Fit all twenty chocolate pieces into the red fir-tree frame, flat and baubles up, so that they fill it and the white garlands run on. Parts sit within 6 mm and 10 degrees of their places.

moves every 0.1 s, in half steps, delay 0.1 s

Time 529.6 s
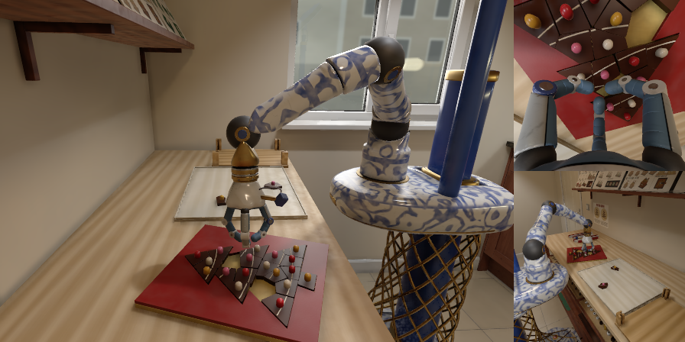C519 R493595405503599488413497451019t500483633i515509633m485509633e564497420

R470492612504468504500e468482538
R468498614504464506500e466488536
R468500614506462506500e464490540
R468500616506462504500e462492544
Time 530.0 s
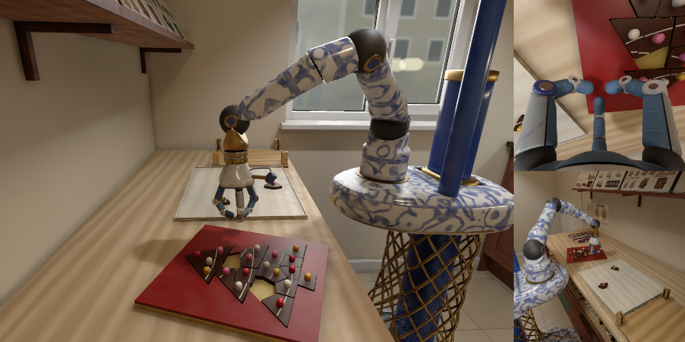C519 R486593430502600491428495431019t500482633i516509633m485509633e557492429

R468500616506462504500e462496546
R468500614506462504500e462498546
R468500612506464504500e462500548
R468500610506466504500e462502550
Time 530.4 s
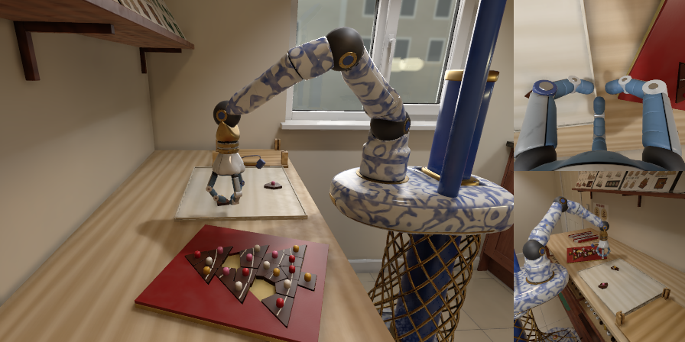C519 R480594456502600496451497413019t500482633i516509633m485509633e548490439

R470500606506470504500e464506550
R474500594504478502500e470508544
R480504576502484502500e474510536
R486514548502490502500
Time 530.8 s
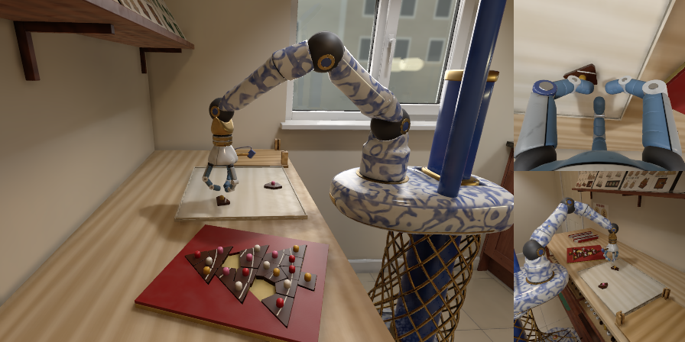C519 R474594478501600499470499405019t500482633i516509633m485509633e540492451

R494520524
R498514508502498500500
hold
R500500500
